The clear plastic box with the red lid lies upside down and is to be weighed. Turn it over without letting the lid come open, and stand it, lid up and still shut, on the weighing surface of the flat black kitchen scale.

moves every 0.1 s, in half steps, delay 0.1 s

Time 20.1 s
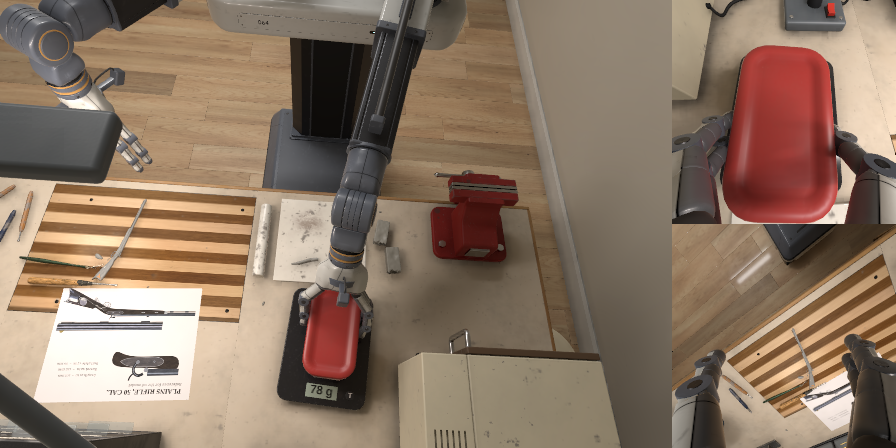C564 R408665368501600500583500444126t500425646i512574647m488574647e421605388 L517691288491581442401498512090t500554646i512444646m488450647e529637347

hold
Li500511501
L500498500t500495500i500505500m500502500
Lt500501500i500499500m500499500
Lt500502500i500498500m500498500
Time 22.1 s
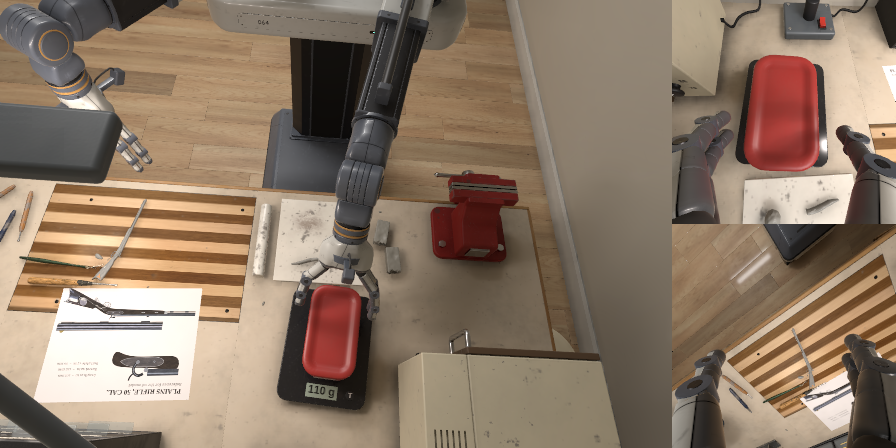C564 R408665368501600500583500444126t500425646i512574647m488574647e421605388 L518678295491581442401498512116t500567645i512434646m488435647e530628354

L505432526
L502452516
L501472509
hold
hold
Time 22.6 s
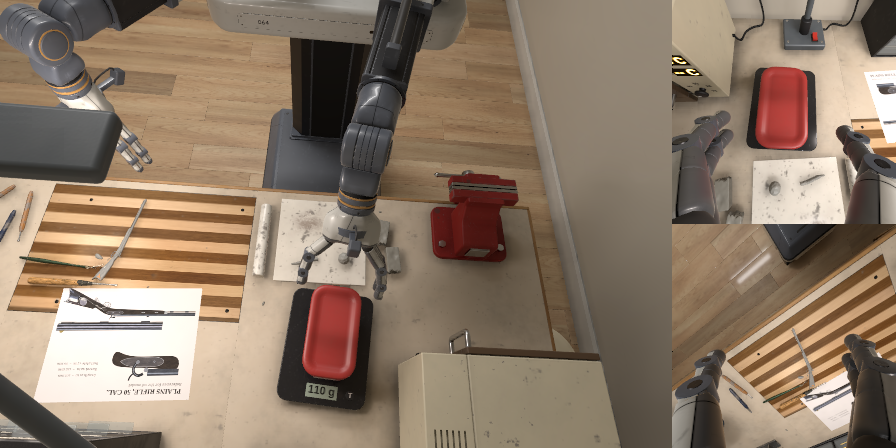C564 R408665368501600500583500444126t500425646i512574647m488574647e421605388 L519666300491581442401498512116t500567645i512434646m488435647e531616360

hold
hold
hold
hold
hold
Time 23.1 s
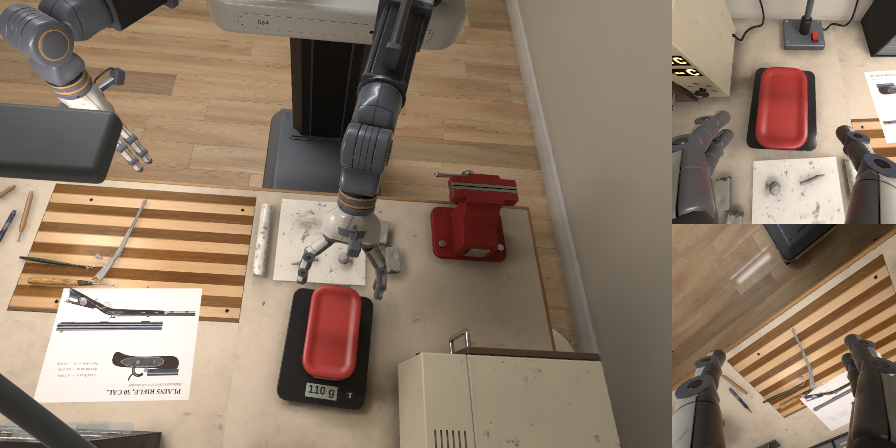C564 R408665368501600500583500444126t500425646i512574647m488574647e421605388 L519666300491581442401498512116t500567645i512434646m488435647e531616360

hold
L501496503
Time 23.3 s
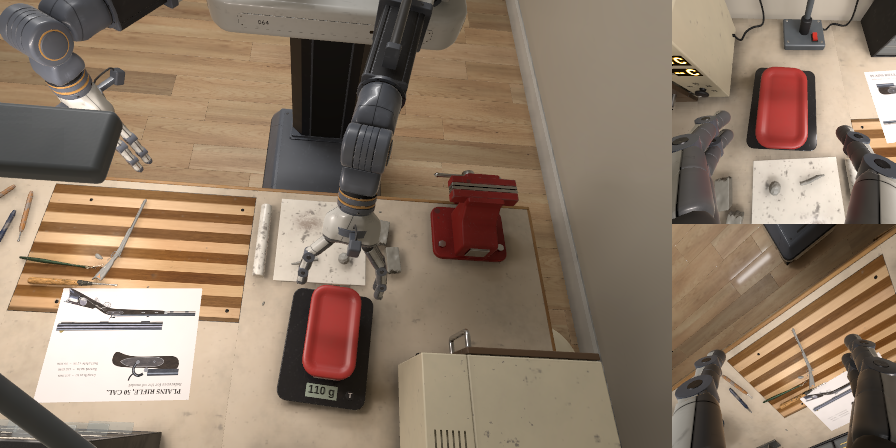C564 R408665368501600500583500444126t500425646i512574647m488574647e421605388 L519666300491581442401498512116t500567645i512434646m488435647e531616360

done
